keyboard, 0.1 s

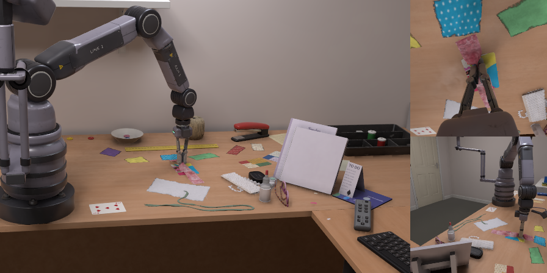R -38 746 1967, 1 100 0, 93 -1 37, 1. Camera 772, 1 32 95, 100 -5 0

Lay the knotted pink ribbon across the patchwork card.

> f1 w1 x1
